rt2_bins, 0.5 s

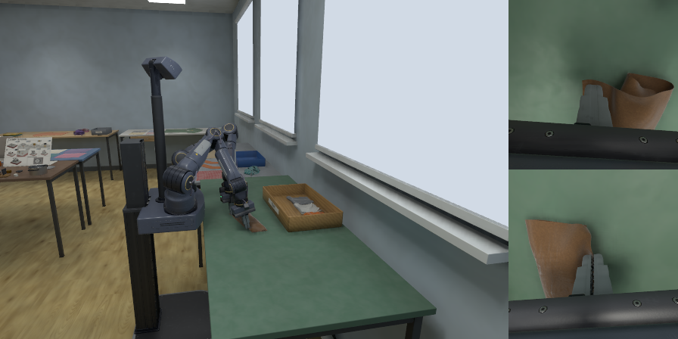R 383 -163 22, 20 4 -98, -95 -22 -20, 2. L 332 48 14, 5 1 -100, 97 23 5, 0. Base. Camera 144 -1588 688, 19 95 -25, 98 -19 0

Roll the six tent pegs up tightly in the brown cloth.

0 128 128 128 128 128 128 255 128 128 134 128 128 128 247 128 128 128
